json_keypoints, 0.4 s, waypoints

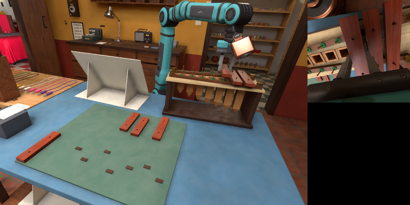R 573 264 1037, 0 0 -100, 21 98 0, 35. Base. Camera 1351 -55 1248, -88 -1 -47, -3 100 4
{"arm": {"points": [573.3, 263.8, 1157.0, 567.4, 237.3, 1036.9, 578.9, 291.4, 1037.1]}, "base": [0.0, 0.0, 0.000]}

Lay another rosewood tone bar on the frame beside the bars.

{"arm": {"points": [573.1, 263.6, 1138.4, 567.6, 239.4, 1018.3, 578.1, 288.9, 1018.5]}}
